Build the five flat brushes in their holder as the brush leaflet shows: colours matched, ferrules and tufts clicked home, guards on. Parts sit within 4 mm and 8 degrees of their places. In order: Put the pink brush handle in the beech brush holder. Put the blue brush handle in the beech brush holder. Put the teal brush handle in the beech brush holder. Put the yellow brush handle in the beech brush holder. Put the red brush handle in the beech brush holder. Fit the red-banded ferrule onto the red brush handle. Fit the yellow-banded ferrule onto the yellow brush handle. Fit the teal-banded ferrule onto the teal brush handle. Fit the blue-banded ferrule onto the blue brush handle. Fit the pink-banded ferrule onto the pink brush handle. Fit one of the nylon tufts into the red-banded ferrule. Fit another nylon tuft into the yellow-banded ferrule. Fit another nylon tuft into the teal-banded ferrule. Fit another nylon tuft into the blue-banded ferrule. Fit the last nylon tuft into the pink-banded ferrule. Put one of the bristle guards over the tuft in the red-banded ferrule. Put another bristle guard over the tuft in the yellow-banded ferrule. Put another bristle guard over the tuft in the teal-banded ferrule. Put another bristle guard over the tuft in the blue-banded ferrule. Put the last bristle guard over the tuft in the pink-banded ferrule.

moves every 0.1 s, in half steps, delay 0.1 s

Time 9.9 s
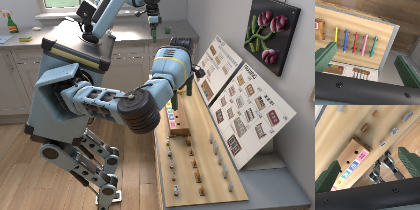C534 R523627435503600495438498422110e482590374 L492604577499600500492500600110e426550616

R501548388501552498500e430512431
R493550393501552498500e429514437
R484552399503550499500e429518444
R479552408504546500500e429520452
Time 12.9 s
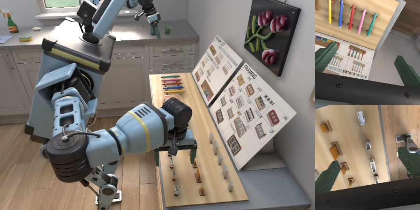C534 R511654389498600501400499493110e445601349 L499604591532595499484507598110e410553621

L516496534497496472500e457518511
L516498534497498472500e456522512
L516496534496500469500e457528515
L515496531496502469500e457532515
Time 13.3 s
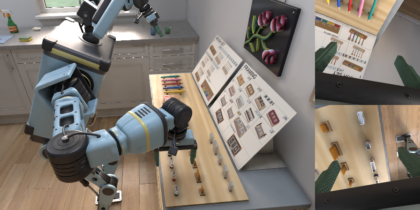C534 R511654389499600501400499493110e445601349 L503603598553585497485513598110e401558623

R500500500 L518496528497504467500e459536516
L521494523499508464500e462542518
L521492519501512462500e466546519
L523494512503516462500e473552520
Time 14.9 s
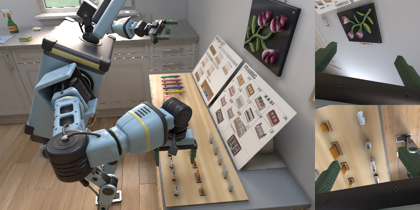C534 R511654389498600501400499493110e445601349 L519590570580485441542443571110e408603638

L466478395526532445500e558520502
L456482395524532444500
L445486400521534445500
L439494406521532449500e554502494
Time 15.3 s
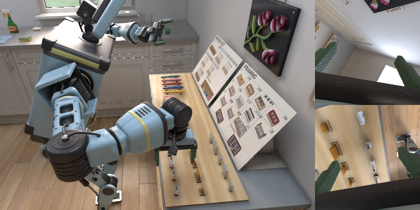C534 R511654389498600501400498493110e445600349 L510586547552469420526417549110e420607638

L434498414518532450500e549474494
L423502417518534447500e551464490
L422510426516534449500e546470492
L429518440514530457500e543478489
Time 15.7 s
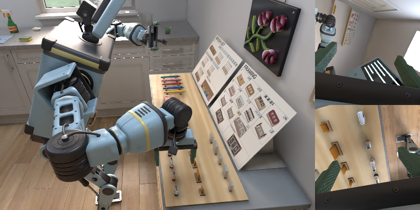C534 R511655388498600501400498493110e445601349 L494586529519466408502406535110e430602636

L432518451513528461500e535478490
L435520460511526464500e533474490
L439522470509526468500e528476490
L443524478508524469500e524480489
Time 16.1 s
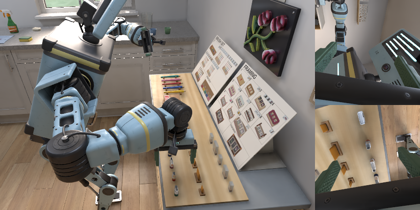C534 R511654389498600501400499493110e445601349 L480591521491473404482406529110e437597633

Re500498500 L450524482507522474500e521478490
L455522488507520478500e519480489
L462518492505518482500e515482491
L470514495504514483500e513484491
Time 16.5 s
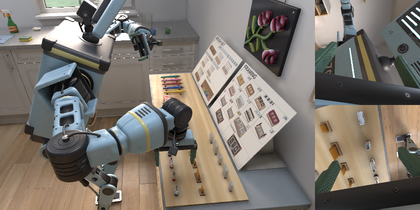C534 R511654389498600501400498493110e445601349 L470595518472480406469409528110e441593631

L476514496503512488500e508484495
Re500498500 L481510500503510492500e505486496
L488506500502506494500
hold
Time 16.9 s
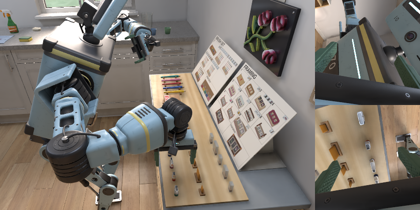C534 R511654389499600501400499493110e445600349 L465597517464484408464411529110e442590630

hold
L500500500
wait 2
L515516514514498504460
L533534531529496507460e481502507
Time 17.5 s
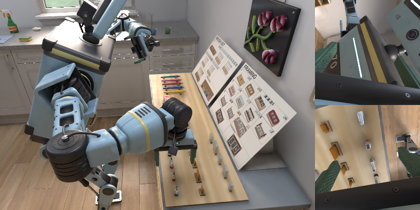C534 R511654389498600501400499493110e445600349 L465598518464486408465411528110e442590631

L548550548540494509460e476506511
L559564560549492513460e485502505
L564570563556492512460e494496501
L566570564558492514470e507494497
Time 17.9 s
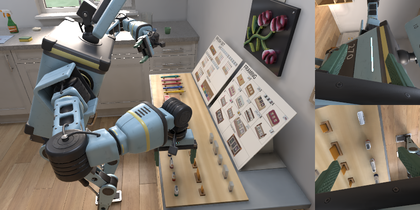C534 R511654389498600501400499493110e445600349 L477610529469514406472404496059e438590632

L565570566558492514500e517488492
L564570570558492514500e529484485
L564570570558492514500e535486482
L563568569558492514500
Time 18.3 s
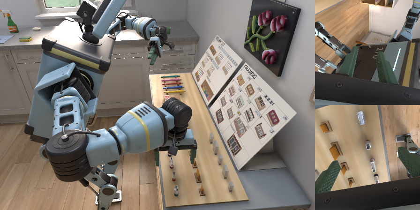C534 R511655389498600501400498493110e445600349 L491626544471549418483413454036e444588630

L561568571558492514500e550480470
L562568573558494514500e556484465
L562568573558494514500e563486457
L562566573558492514500e565494454
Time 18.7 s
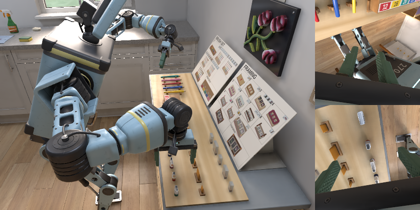C534 R511654389498600501400498493110e445600349 L505641561468577444495440420036e455584622

L560566572558492514500e565504451
L555568569556494512500e567516448
L542568556552494512500e560516448
L530564538544496509500e552518453
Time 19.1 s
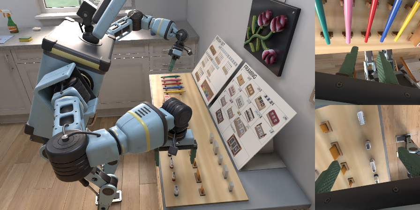C534 R511655389498600501400498493110e445600349 L518656576462590478505478403036e469587611

L513550520532498506500e537520469
Re500502500 L503536507519498503500e519524486
L499520502511500502500
hold
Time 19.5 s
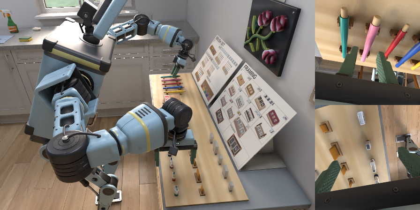C534 R511654389499600501400499493110e445600349 L520665581458591496509500400036e474591607

hold
hold
L499516497
L498532496500502500500
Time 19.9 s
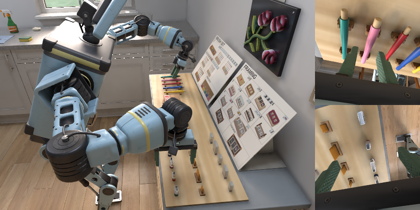C534 R511654389498600501400499493110e445600349 L520666581458591497508500400036e475592607

L499536497
L501530498
L500518500
L500508500498500499464
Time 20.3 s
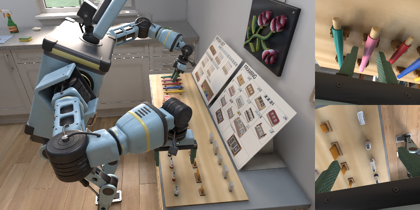C534 R511654389498600501400498493110e445600349 L520673580457590497507500400036e476595606

L500504500
L500502500500500500500
hold
L498496499
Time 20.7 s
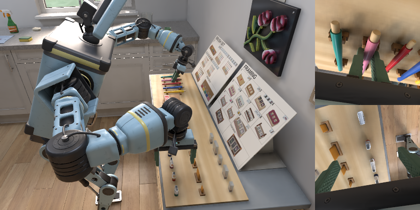C534 R511654389498600501400499493110e445600349 L520673580458591497507500400015e476595606

L501478498498502499500
L502454497494506494500
L503430485486514484500
L503416469480522475500
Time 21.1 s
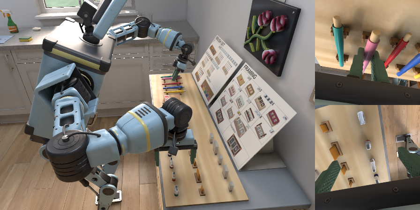C534 R511654389498600501400498493110e445600349 L520667579461592496503497400015e472591609

L505420444475528472500
L506432421474528471500e476472515
L504452405474528471500e486480507
L503468395472528470500e492492505
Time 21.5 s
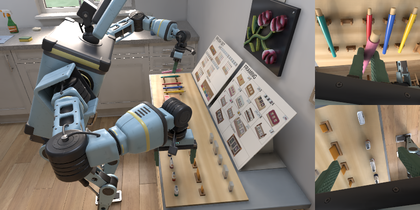C534 R511654389499600501400499493110e445600349 L521650565480597484480480404015e467584613

L504484391472528470500e504504498
L504492391472528470500e508508495
L502498387472528470500
L502500387473528468500
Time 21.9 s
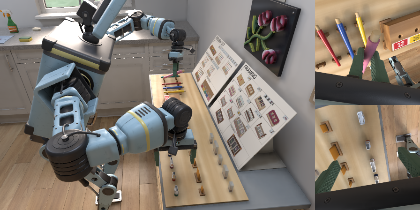C534 R511654389498600501400499493110e445600349 L522647541496594467454469417015e468586612

L502502387472528470500
L502500387472528470500
L502500387473528468500e530518472
L502498387473528468500
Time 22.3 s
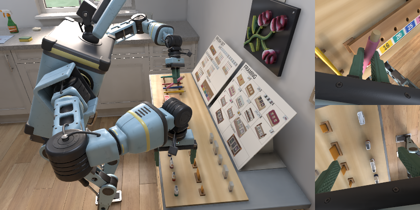C534 R511654389498600501400499493110e445601349 L522647516508585448430467436015e474590607

L499498387474528471500
L499496387472528470500
L499500387472528470500
L499498387472526470500
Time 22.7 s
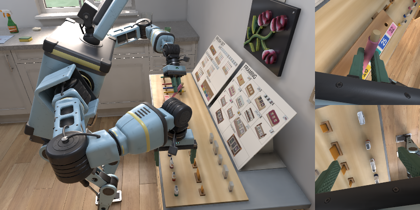C534 R511654389499600501400499493110e445601349 L521646491512570429412475460015e482598598

L498498389473526468500
L498498392475526469500e528554437
L498498404477524473500e522554440
L498500418479520477500
